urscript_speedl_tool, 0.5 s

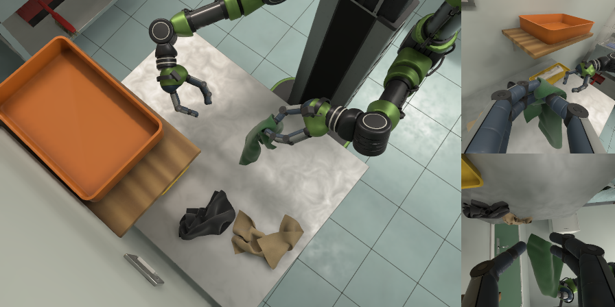R -97 1129 484, 67 47 -58, 66 0 75, 36, tips 0 -27 146, 12 26 147, -12 26 147. L 97 935 338, -88 47 -10, -12 0 99, 0, tips 0 6 145, 12 -6 147, -12 -6 147. Base. Camera 2141, 0 96 28, 100 0 0

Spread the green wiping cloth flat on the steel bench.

speedl(in_tool([0.000, 0.000, 0.000, 0.00, 0.00, 0.00]), a=5) # right
rq_move(182) # right
set_thumb([0.000, 0.000, 0.000]) # right
set_index([0.000, 0.000, 0.000]) # right
set_middle([0.000, 0.000, 0.000]) # right
speedl(in_tool([0.000, 0.000, 0.000, 0.00, 0.00, 0.00]), a=5) # left
rq_move(255) # left
set_thumb([0.000, 0.000, 0.000]) # left
set_index([0.000, 0.000, 0.000]) # left
set_middle([0.000, 0.000, 0.000]) # left
set_base([0.000, 0.000, 0.000])
